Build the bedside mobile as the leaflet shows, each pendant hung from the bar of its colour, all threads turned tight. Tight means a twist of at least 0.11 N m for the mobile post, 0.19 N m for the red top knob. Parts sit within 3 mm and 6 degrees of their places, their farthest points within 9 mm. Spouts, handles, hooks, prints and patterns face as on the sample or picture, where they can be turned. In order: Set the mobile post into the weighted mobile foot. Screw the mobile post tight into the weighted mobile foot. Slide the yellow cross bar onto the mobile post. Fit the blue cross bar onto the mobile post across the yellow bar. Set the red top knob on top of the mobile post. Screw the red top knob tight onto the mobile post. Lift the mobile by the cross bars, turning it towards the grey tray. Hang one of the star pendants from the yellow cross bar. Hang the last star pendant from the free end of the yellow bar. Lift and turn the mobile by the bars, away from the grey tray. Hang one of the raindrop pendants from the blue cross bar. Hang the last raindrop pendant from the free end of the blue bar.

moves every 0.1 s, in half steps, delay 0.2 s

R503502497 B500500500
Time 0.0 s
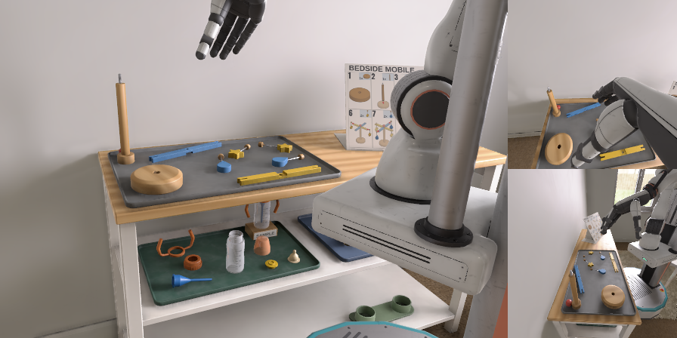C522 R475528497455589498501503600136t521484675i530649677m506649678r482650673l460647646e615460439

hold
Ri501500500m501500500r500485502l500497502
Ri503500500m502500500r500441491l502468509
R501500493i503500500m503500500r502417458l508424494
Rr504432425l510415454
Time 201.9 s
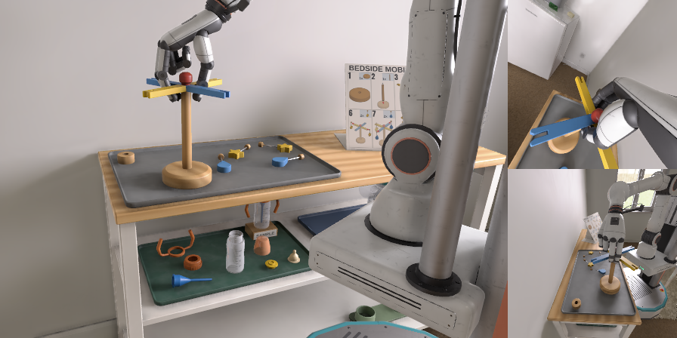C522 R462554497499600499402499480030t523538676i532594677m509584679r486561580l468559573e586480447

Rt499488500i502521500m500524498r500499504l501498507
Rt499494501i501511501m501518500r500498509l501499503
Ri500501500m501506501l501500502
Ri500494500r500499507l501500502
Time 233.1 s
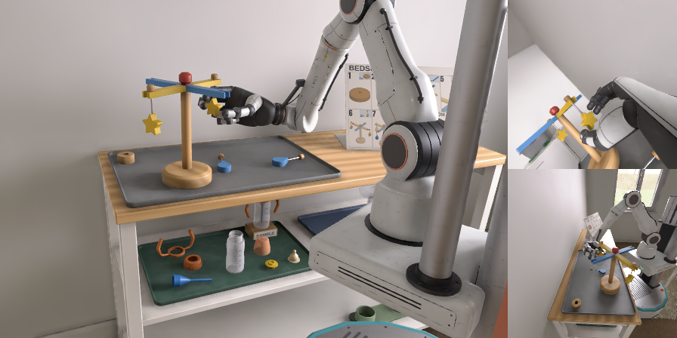C522 R479567523442501418421473555051t521530677i533603678m509603678r486557592l469556581e570498494

Rr500500501
Rl501499502
hold
hold
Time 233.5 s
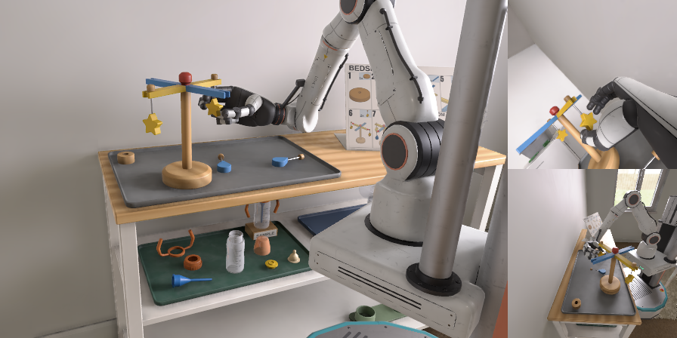C522 R479567523442501418421473555050t521531677i534602678m509602678r486557594l470556583e570498494

hold
hold
hold
R506502500
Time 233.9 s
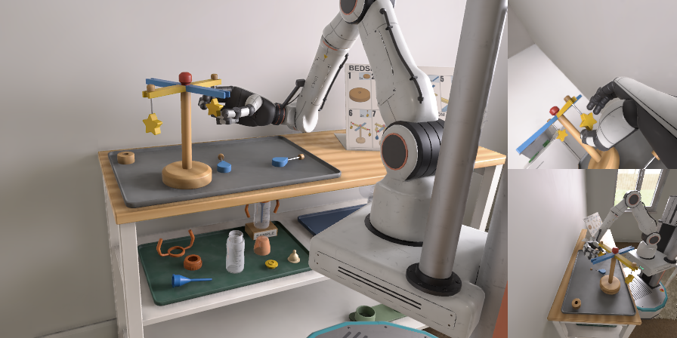C522 R479567523442501418421473555050t521531677i534602678m509602678r486557594l470555584e570498494

R510502506
R518500515
R525500521t500497500i500503500m500503500
R525492521504500498500t500494500i500506500m500506500
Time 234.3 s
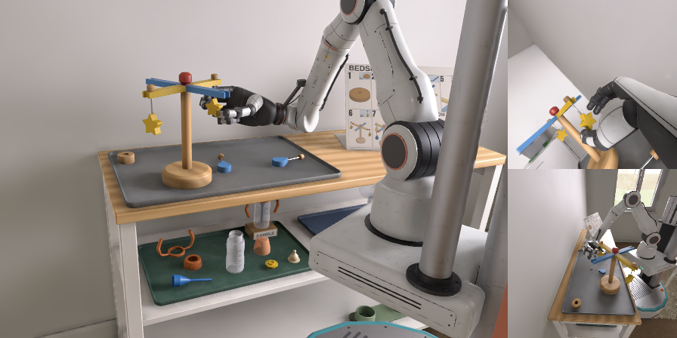C522 R480567524442501418421473555050t521531677i534602678m509602678r486557594l470555584e571498494

R522482521510498498500
R513464516518494494500
R504450508523492491500
R497436500530492489500
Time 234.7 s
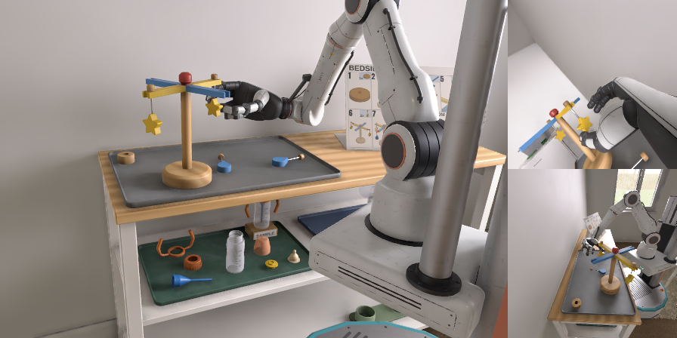C522 R485563530444507417420471552062t521525677i534608678m509608678r486557594l470555584e574497494

R494430498533492489500
R488432495533492489500
R486436491533492489500
R483436486534492487500
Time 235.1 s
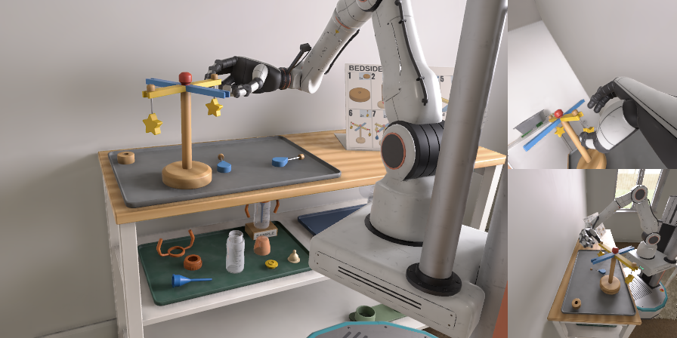C522 R484552530450528418415468541062t521525677i534608678m509608678r486557594l470555584e577491485

R480440483533492489500
R474446478535492490500
R472454474533492489500
R472460468533492489500
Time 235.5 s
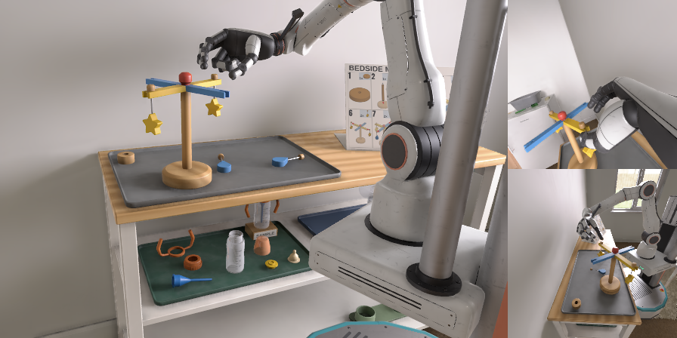C522 R479540528459552425409468527062t521525677i534608678m509608678r486557594l470555584e578486475

R470468464533490489500
R469476459533490489500
R469484456533492489500
R473490454533492489500
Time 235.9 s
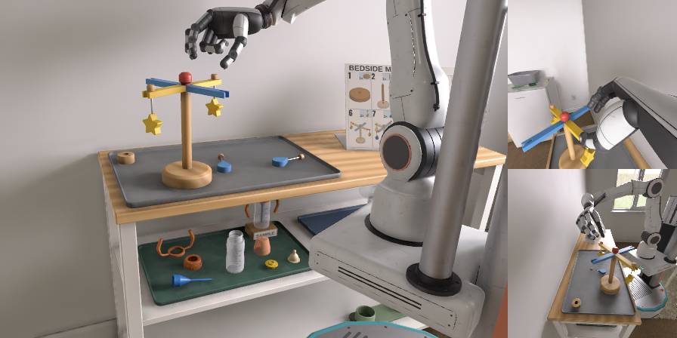C522 R473533522470573438405471512062t521525677i534608678m509608678r486557594l470555584e579483467

R477496452533492489500
R480502449533490489500
R481506448532490490500
R483510449532490490500
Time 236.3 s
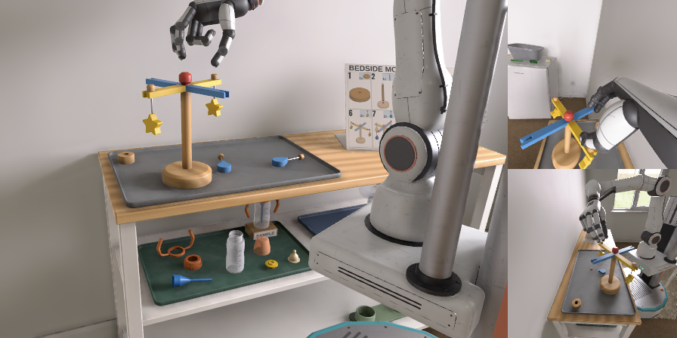C522 R468533514481588457402479500062t521525677i534608678m509608678r486557594l470555584e580481458

R483512449533490489500
R483512446533490489500
R484510450530492492500
R486506457526492493500
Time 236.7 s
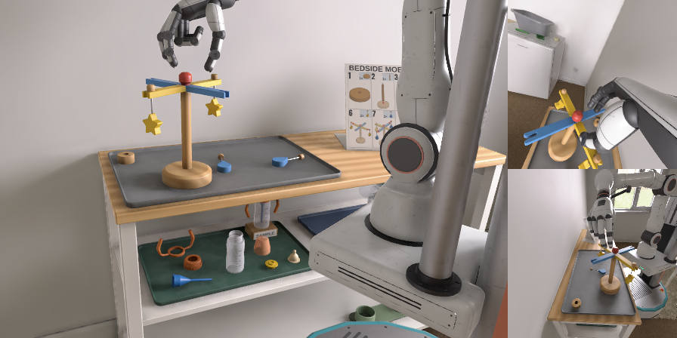C522 R464536504493597479401490488062t521525677i534608678m509608678r486557594l470555584e583480451

R490506465521494494500
R493506474514496496500
R497504482507496498500
R498502490503498500500
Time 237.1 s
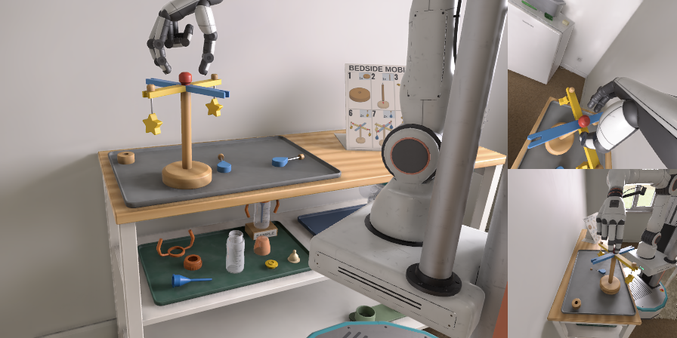C522 R462538498499600497402498482062t521525677i534608678m509608678r486557594l470555584e586480447

R500500494
hold
hold
hold
hold
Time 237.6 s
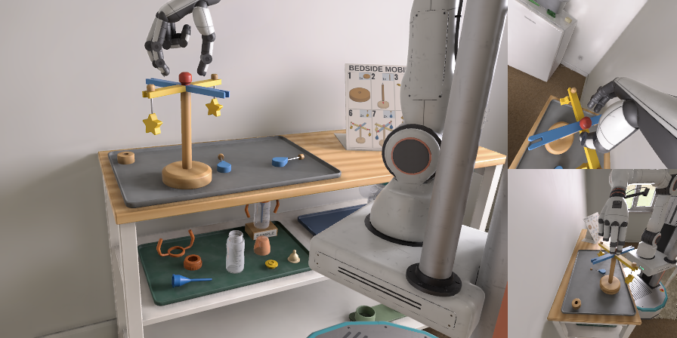C522 R461538496499600499402499481062t521525677i534608678m509608678r486557594l470555584e586480446

hold
R500500494
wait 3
R502502494
R502506494
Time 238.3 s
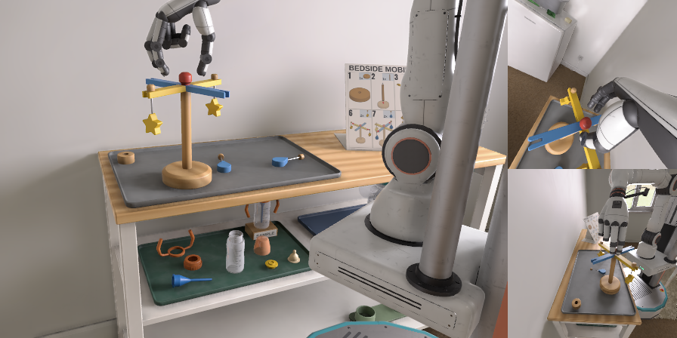C522 R461538496499600499402499481062t521525677i534608678m509608678r486557594l470555584e586480447

R501510496
R500516494
R500522494
R502528494
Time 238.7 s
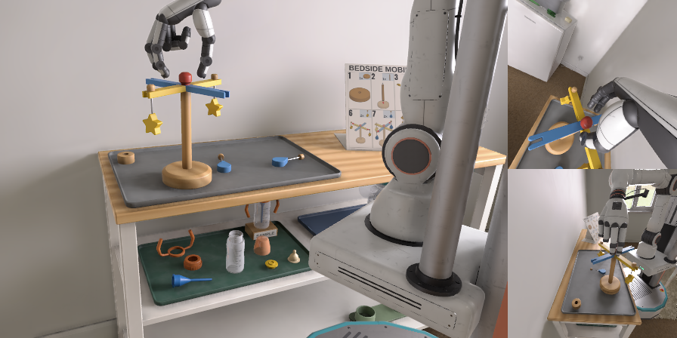C522 R461541496499600499402499481062t521525677i534608678m509608678r486557594l470555584e586480446

R501528496
R501526496
R501528496
R502526494
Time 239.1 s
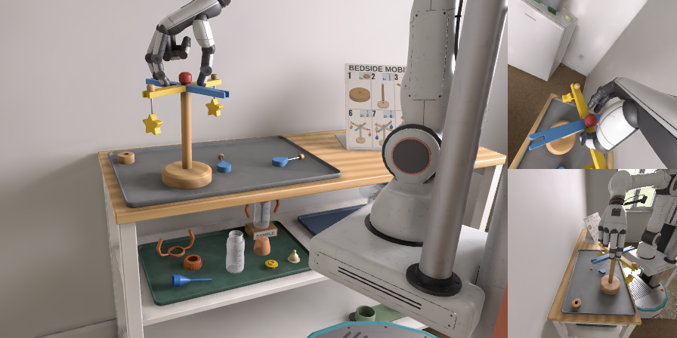C522 R461546496499600499402499481062t521525677i534608678m509608678r486557594l470555584e586480446

R501524496
R501518496t500505500i500498500m500497500
R501514496t500507500i500496500m500495500
R501508496i500496500
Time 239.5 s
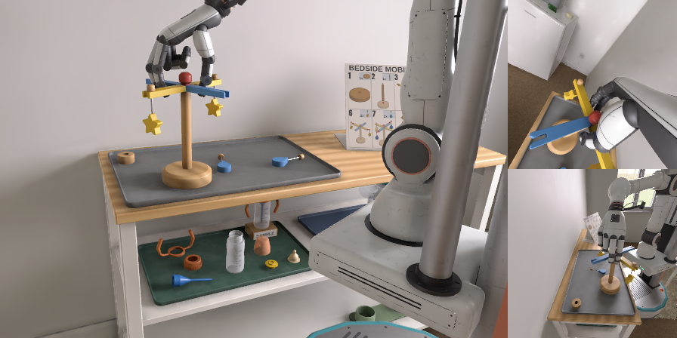C522 R461551496499600499402499481062t521525677i534608678m509608678r486557594l470555584e586480447

Rt500505500i500496500m500495500
Rt500504500i500496500m500495500
Rt500504500i500496500m500495500
Rt500504500i500496500m500495500
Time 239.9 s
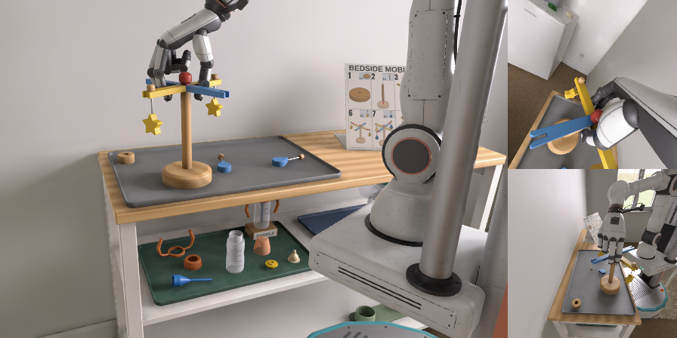C522 R461553496499600499402499481048t521533677i534603678m509601678r486557594l470555584e586480447

Rt500504500i500496500m500495500
Rt500505500i500496500m500495500
Rt500499500i500496500m500495500
Ri500501500m500495500
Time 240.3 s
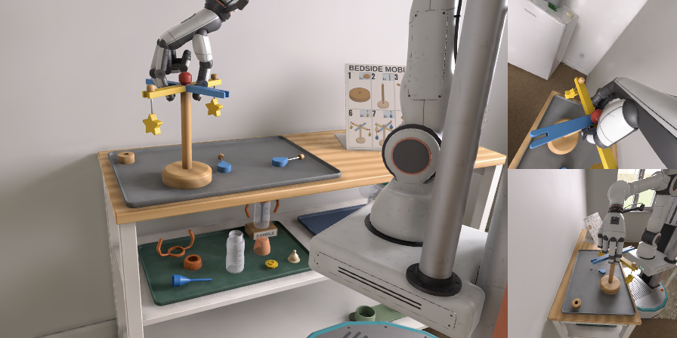C522 R461553496499600499402499481039t521537677i534598678m509595678r486557594l470555584e586480447

Rm500495500
Rm500495500
Rm500495500
Rm500494500
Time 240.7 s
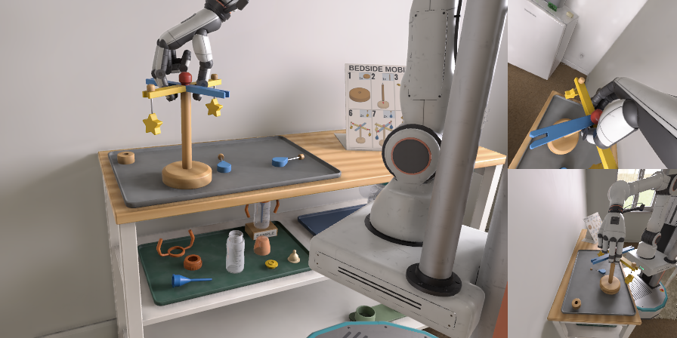C522 R461553496499600499402499481037t522535677i534598678m509589678r486557594l470555584e586480447

Rm500494499
Rm500493499
Rm499493499
Rm499493499
Rm499492499
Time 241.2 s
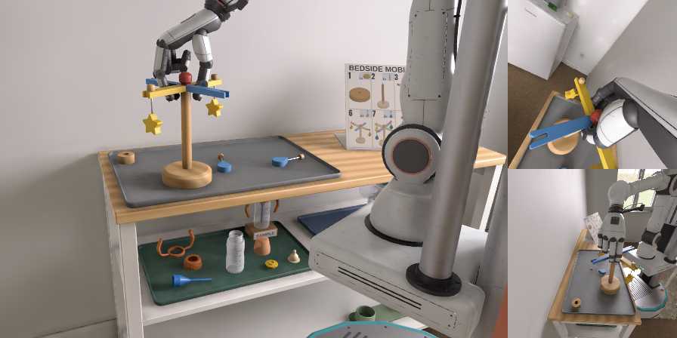C522 R461553496499600499402499481035t522535677i534598678m510584679r486557594l470555584e586480447

hold
Rt500508499i500498500m500494497r500500499
Rt501521495i499492498m499489494r500501496l500501497
Rt503533491i498486497m499483491r500500496l501501496
Rt503534489i498486496m498481490r500500496
Ri499487497m498481491r500500496l501501496
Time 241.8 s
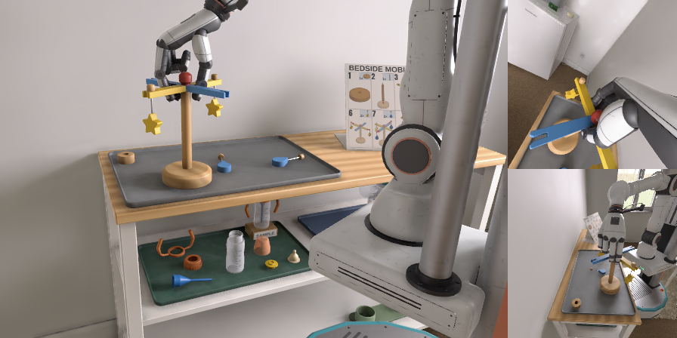C522 R461553496500600499402499480029t522538677i533596677m509581679r486557593l470556584e586480447

R500494494t503532489m498481491r500500496
R500492494r500501496l501501497
R501490496r500501496l500501497
R501484496502502501500
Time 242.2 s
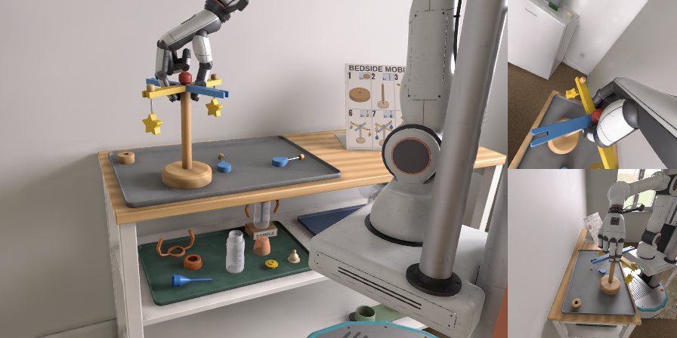C522 R461554496500600499402499480023t522541676i532593677m509580678r486557587l470557578e586480447

R500478494502504501500t502531490r500501496l500501497
R498474493500510500500t503532489r500501496l500501497
R495472493500516500500
R494476492502524501500r499502498
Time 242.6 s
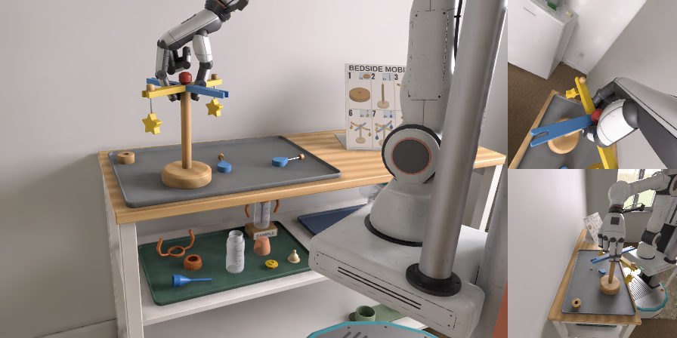C522 R461553496500600499401500483024t522541676i533593677m510580678r486558582l469559574e587480446

R492472491502530501500
R492476491501534498500
R491482492501534498500
R489490491502534501500
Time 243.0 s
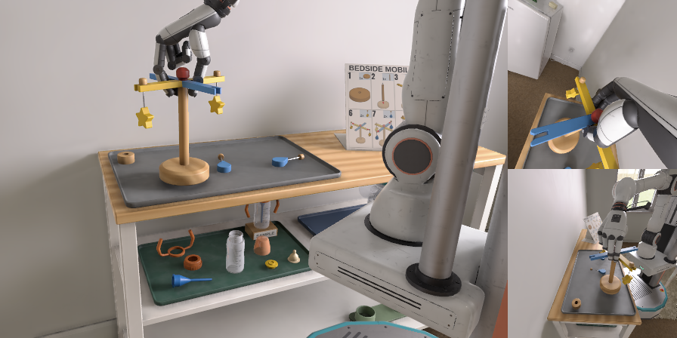C522 R460550496500600499400500499024t522541676i533593677m510580678r486560580l469559573e589480445

R491490489502536501500
R491486489502536501500
R491486489503536500500
R492488491501534498500
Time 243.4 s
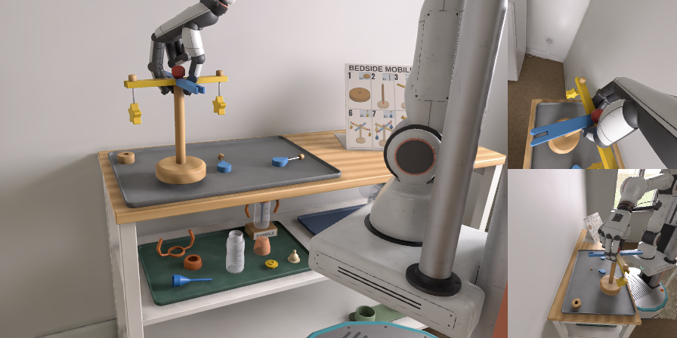C522 R457550495500600499404500529024t522541676i533593677m510580678r486560580l469559573e592480443

R489488491501534498500
R489490491500536500500
R491490489500536500500
R491488489501534498500
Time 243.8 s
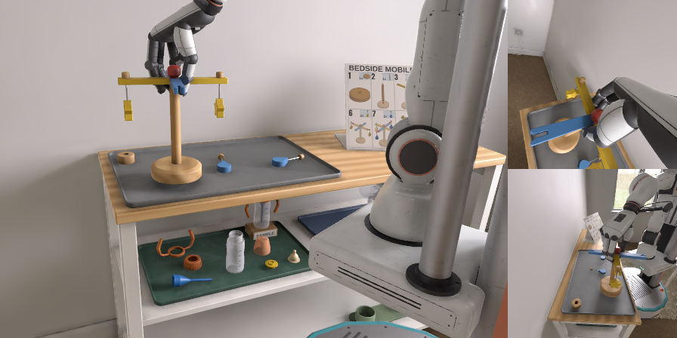C522 R455549494500600499413501550024t522541676i533593677m510580678r486560580l469559573e591480444

R489488491501536498500
R489490491501536498500
R491490489503534500500
R492490491501534498500
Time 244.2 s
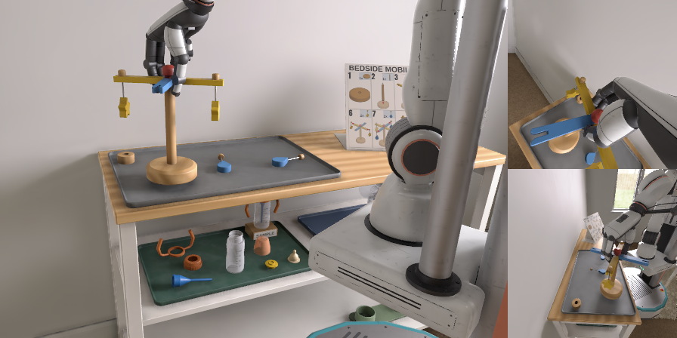C522 R453549493500600498430501571024t522541676i533593677m510580678r486560580l469559573e587480445

R492490491501534498500
R492496491500528500500
R495498491500524500500
R498502493500516497500
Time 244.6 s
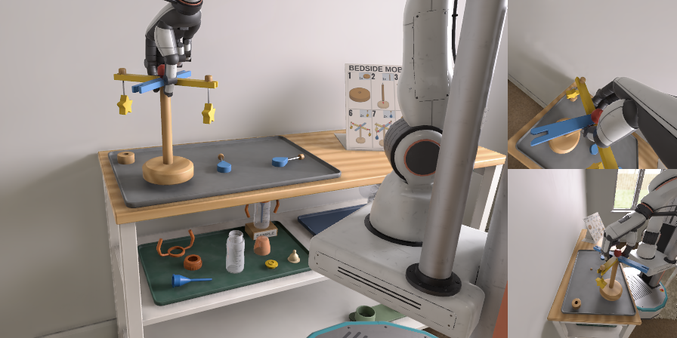C522 R450550493499600499453500588024t523541676i533593677m510580678r486560580l469559573e579480445

R500504494500510497500
R500506494
R501504496
R502502494
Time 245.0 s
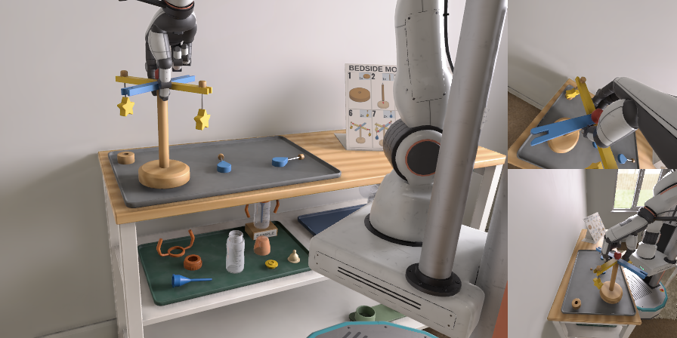C522 R450552492500600499463501593024t523541676i533593677m510580678r486560580l469559573e576481446

R502502494
R502504494
hold
R501504493
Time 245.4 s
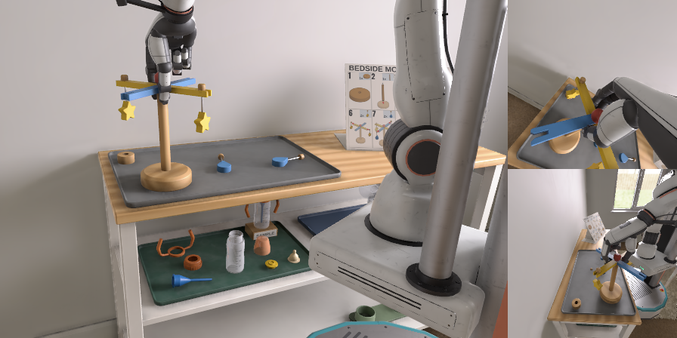C522 R450554492500600499464500593023t522542676i533593677m510580678r486560580l469559573e576481446

hold
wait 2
R503492500500500500500
hold
R503492497
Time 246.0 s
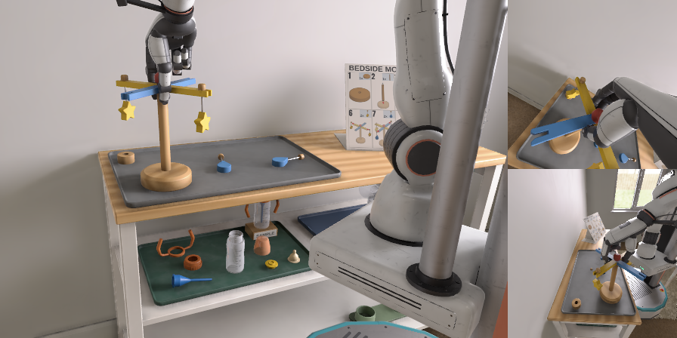C522 R450554493499600499464501593023t522542676i533593677m510580678r486560580l469559573e575481446

hold
R504490498500500500500
hold
hold
hold
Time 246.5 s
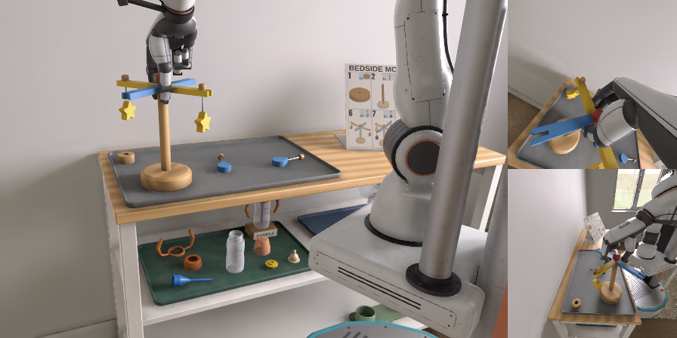C522 R450554493500600498463501593023t522542676i533593677m510580678r486560580l469559573e576481446

hold
R504490498500500500500
hold
hold
hold
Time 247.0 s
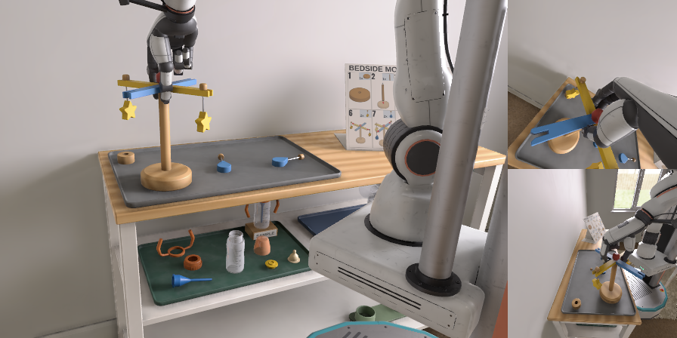C522 R450554494500600498463502593023t522542676i533593677m510580678r486560580l469559573e576481446

R501502496t502529491i499488497m498483492r501501499l499500500
Rt501513497i500495499m499492497
Rt500499500i500501500m500501500r501500500
hold
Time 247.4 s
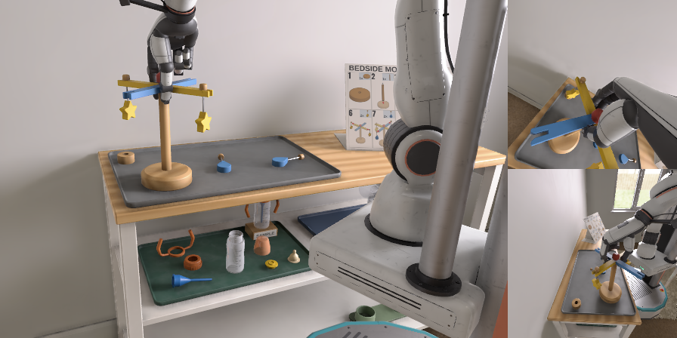C522 R450554494499600498463501593023t522541676i533593677m510579678r486561579l468559573e576481446

Rt500500499i500502500m500502500r500499500
R502502494t500500499i500503500m500502500r499500500l501500500
Rt500498500i500504500m500504500r499500500
Rt500492500i501511500m500516499r499499502l501500502
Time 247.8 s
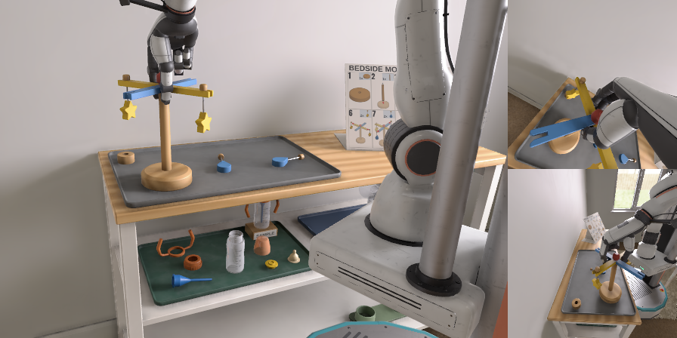C522 R450554494499600498463501593029t522538676i533595677m510582678r487560579l468559573e576481446

Rt499485501i501516501m499524499r500498509l502496505
Rt499485501i501514501m499521500r500498507l502497508
Rt499494500i500506500l501499504
Rt500501500i500499500r500498505l500500502
